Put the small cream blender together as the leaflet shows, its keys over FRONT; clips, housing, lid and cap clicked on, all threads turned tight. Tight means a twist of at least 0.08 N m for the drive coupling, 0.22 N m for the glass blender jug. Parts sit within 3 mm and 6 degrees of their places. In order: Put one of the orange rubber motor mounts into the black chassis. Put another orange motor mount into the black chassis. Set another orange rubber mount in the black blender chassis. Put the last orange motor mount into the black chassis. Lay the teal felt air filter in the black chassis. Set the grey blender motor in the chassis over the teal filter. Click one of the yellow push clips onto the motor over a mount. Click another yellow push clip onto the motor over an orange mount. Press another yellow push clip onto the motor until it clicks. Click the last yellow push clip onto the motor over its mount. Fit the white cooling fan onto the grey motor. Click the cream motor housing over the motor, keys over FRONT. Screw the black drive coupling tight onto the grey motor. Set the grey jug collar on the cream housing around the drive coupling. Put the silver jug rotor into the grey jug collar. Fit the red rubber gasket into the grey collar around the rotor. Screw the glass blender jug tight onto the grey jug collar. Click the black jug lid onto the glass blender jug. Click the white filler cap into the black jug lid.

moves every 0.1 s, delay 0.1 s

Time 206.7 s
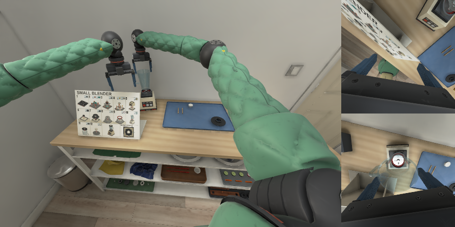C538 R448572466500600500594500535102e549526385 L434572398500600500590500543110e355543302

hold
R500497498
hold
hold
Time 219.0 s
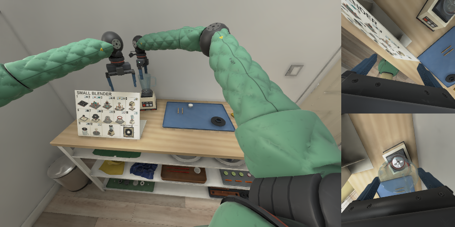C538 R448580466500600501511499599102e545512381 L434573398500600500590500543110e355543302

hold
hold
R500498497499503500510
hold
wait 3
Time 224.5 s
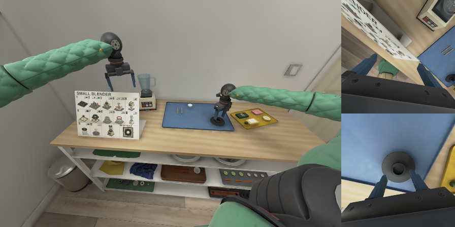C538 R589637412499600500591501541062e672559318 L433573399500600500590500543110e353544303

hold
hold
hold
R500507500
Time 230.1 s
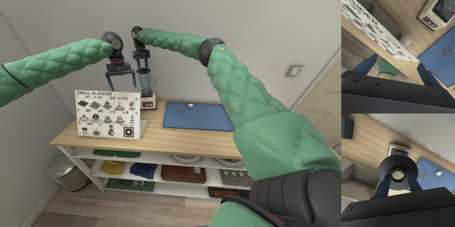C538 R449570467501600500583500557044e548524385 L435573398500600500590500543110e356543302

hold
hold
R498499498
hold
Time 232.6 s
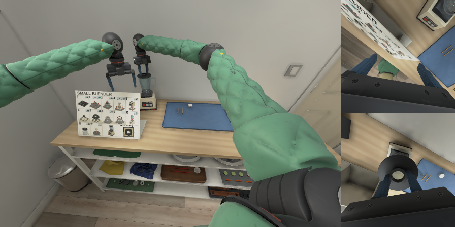C538 R448577468500600500582500557044e547529387 L434573399500600500590500543110e355544304

hold
R500497497
hold
hold
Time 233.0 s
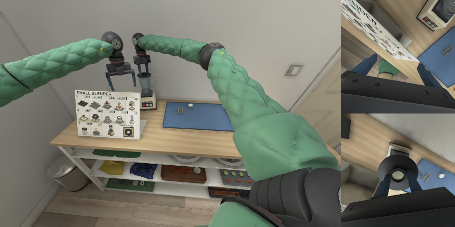C538 R448577467500600500582500557044e548528386 L434573398500600500590500543110e355543302

hold
R499497498500500500512
hold
hold
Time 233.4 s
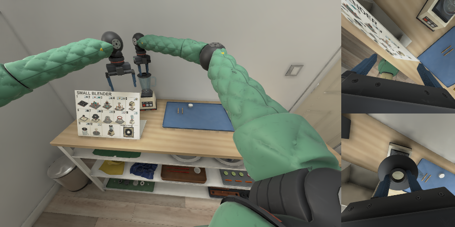C538 R449577467500600500582500557044e549528386 L434573398500600500590500543110e355543302

hold
R500496498
R501485498
R505474498
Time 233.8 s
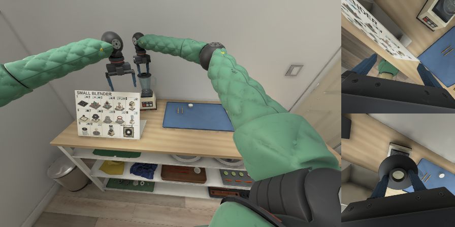C538 R449576467500600500582500557056e548528386 L434573398500600500590500543110e355543302

R522474497500501500500e504492498
R543483496500502500497
R557498496500503500500
R564512496500504500500
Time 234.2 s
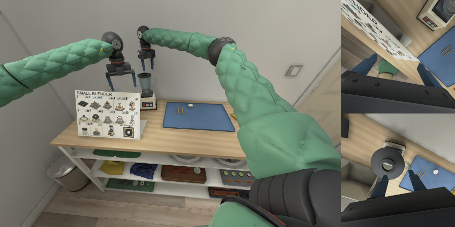C538 R461568466500600500583500555054e558523385 L435573398500600500590500543110e356543303

R564520496500504500500
R565521497500503500500
R563520496499503500500e544515493
R564520495499504499500e542514491
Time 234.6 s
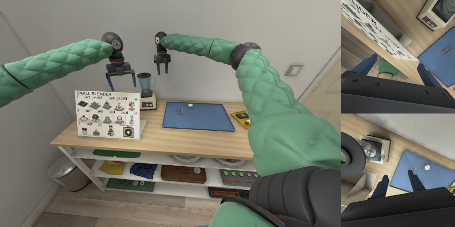C538 R488576465499600501586500551053e583528383 L434573398500600500590500543110e355543302

R563519495500504499500e540515490
R562520495500503500500e539517489
R560525496500503500500e535518489
R560532496499503500500e533520488
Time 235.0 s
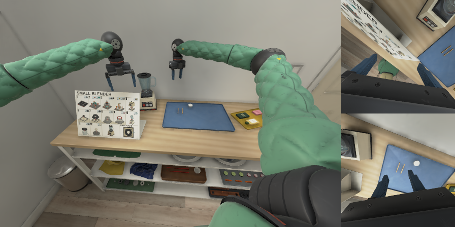C538 R514585464500600501589500546053e605532377 L434573398500600500590500543110e354543302

R553540496499503500500
R547546497
R536553497500502499500
R529558497
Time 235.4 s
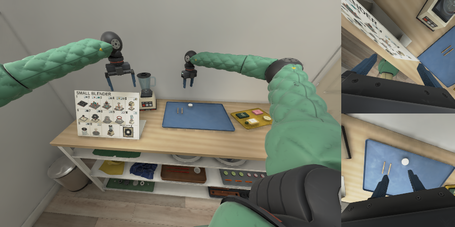C538 R536604464500600500590500543053e621540370 L433572398500600500590500543110e354543302

R519562498501501500500e500522502
R511559498
R504548498
R501534498
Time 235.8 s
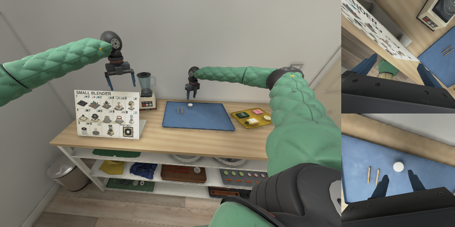C538 R543629463500600500591500542053e626548368 L433572398500600500590500543110e354543302

R499517498
hold
hold
R500497499
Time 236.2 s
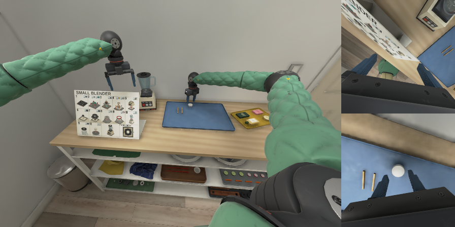C538 R543636463500600500591500542053e625552368 L433572398500600500590500543110e354543302

R500499499
R500505499
R500510499
R500512499
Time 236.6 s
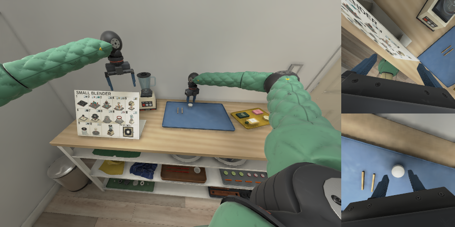C538 R544638464500600500591500542053e625552369 L433572398500600500590500543110e354543302

R500511498
R500511498
R500510498
hold
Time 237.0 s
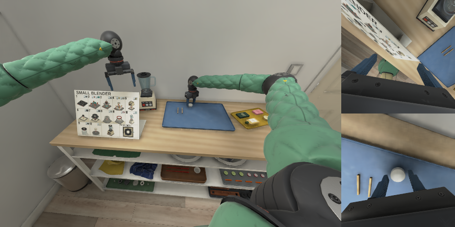C538 R544644463500600500591500542053e625555369 L433572398500600500590500543110e354543302

R499500499
hold
R500498498500500500481
hold
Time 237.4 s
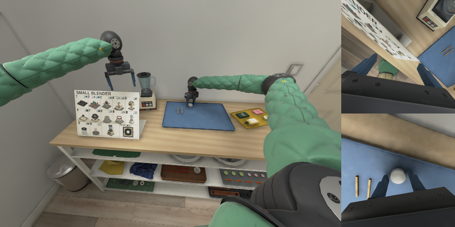C538 R544645463500600500591500542053e624555369 L433572398500600500590500543110e354543302

hold
R499497499
hold
R499498499500500500495
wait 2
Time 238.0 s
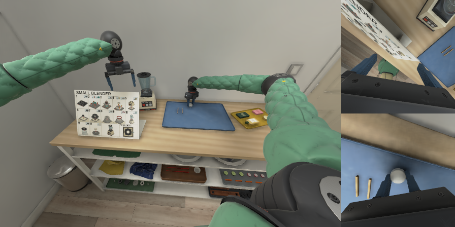C538 R544645464500600500591500542038e624555369 L433572398500600500590500543110e354543302

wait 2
R500497498
R500496498
R500496499
R500497499
hold
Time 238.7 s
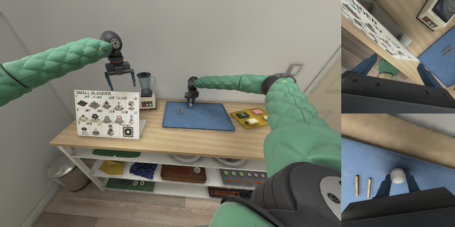C538 R544645463500600500591500542038e624555369 L433572398500600500590500543110e354543302

hold
R500486498e491495505
R499471498
R496453499
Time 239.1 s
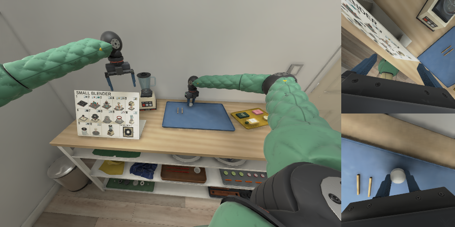C538 R544642463500600500591500542038e624555369 L433572398500600500590500543110e354544302

R493444498
R486436499
R480438499e480481511
R471441500
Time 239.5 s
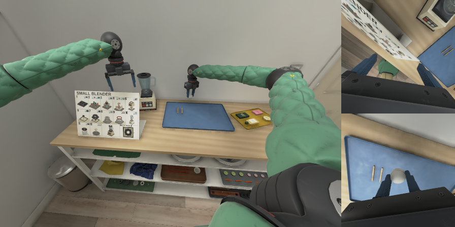C538 R540619464499600500591500542038e625548368 L433572398500600500590500543110e354544302

R465445500
R458450500
R453456500
R449461501e452484521
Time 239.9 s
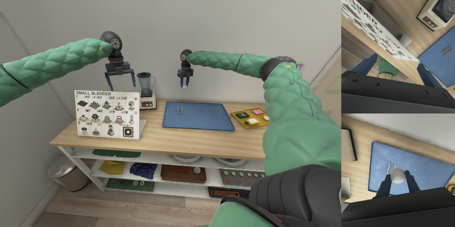C538 R524597464500600500591500542038e616539372 L433572398500600500590500543110e354543302

R445465501e447483521
R443469500
R441470500
R442470501
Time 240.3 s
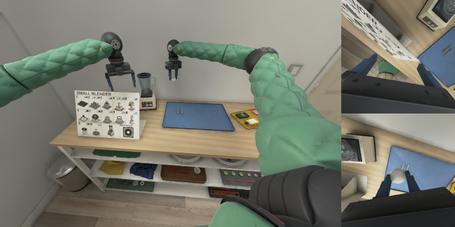C538 R501584465500600500591500542038e599531379 L433573398500600500590500543110e354544302

R443471500
R443471500
R443470500
R441470500e428491507
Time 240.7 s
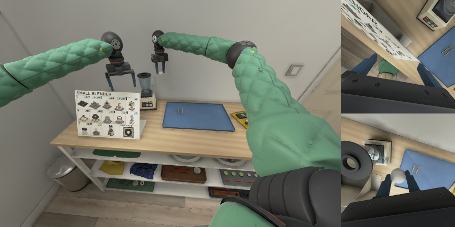C538 R477572466500600500591500542038e578526383 L434573398500600500590500543110e355543302

R443472501e427490503
R445479500
R452489500
R470507499
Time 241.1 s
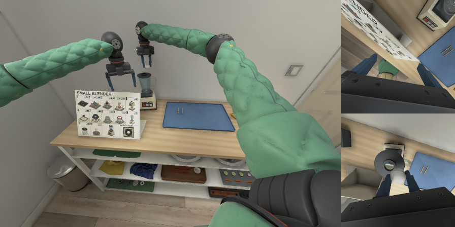C538 R453562467500600500591500542038e554520384 L434573398500600500590500543110e355543302

R491518499
R501515499
hold
hold
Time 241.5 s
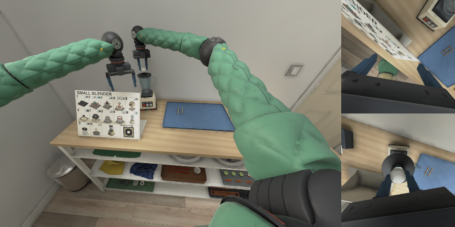C538 R449568467500600500591500542038e547523385 L434573398500600500590500543110e355543302

hold
hold
hold
R501503498
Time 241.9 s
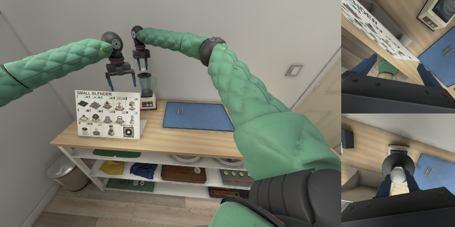C538 R448568467500600500591500542038e547523385 L434573398500600500590500543110e355543302

R501506497
R500508497
R500508498
R500508498
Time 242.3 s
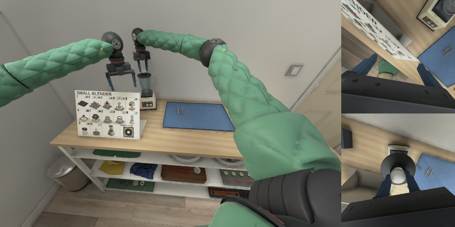C538 R449571466500600500591500542038e548524385 L434573398500600500590500543110e355543302

R500507498
R499504497
hold
hold
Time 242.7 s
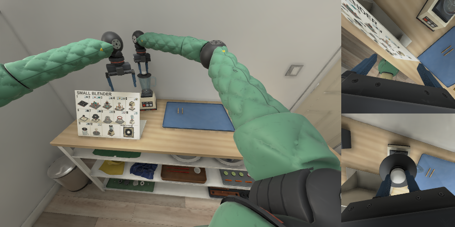C538 R449574466500600500591500542038e549526386 L434573398500600500590500543110e355543302

R500500498500500499510
hold
hold
hold
R500496498
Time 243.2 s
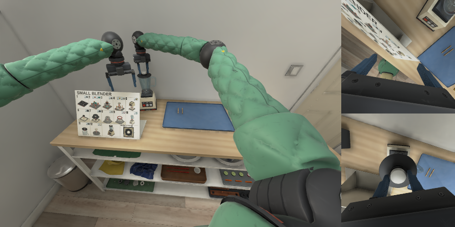C538 R449574466500600500591499542048e548526386 L434573398500600500590500543110e355543302

R499488499
R499481499
R499485498
hold
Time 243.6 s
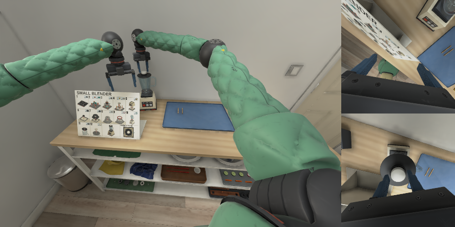C538 R448571467501600500591499542048e547525385 L434573398500600500590500543110e355543302

hold
R500498499500500500474
hold
hold
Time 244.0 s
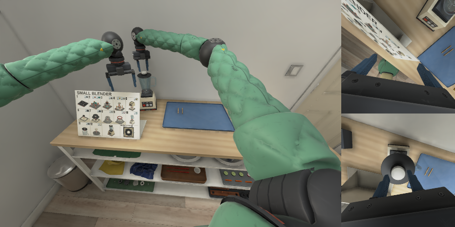C538 R449570467500600500591500542048e547524385 L434573398500600500590500543110e355543302

hold
hold
hold
R499501498
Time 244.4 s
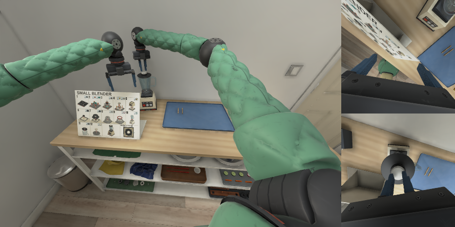C538 R449570467500600500591500542022e547524385 L434573398500600500590500543110e355543302

R499507498
R500512498
R500513499
R500514499
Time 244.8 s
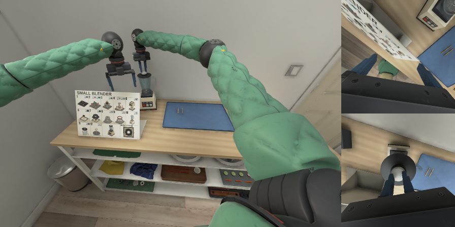C538 R448572467500600500591500542022e548525386 L434573398500600500590500543110e355543303

hold
hold
hold
hold
